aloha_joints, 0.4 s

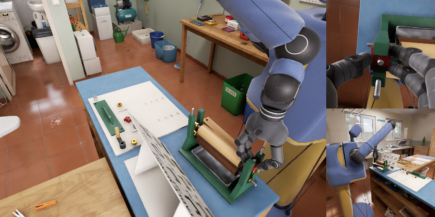R joints 128 -5 -101 117 -56 24 -73, 445 269 1062, 1 7 -100, 34 -94 -6, 26, tips 0 -25 176, 15 24 178, -15 23 178. Torso joints 644. Base. Camera 830 580 1595, -21 -75 -62, -96 27 0
[2.237, -0.084, -1.756, 2.048, -0.982, 0.423, -1.266, 0.17, 0.000, -0.025, 0.176, 0.015, 0.024, 0.178, -0.015, 0.023, 0.178, 0.644, 0.000, 0.000, 0.000]

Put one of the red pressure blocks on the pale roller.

[2.221, -0.083, -1.762, 2.054, -0.975, 0.403, -1.264, 0.07, 0.000, -0.012, 0.172, 0.015, 0.013, 0.175, -0.015, 0.012, 0.175, 0.644, 0.000, 0.000, 0.000]
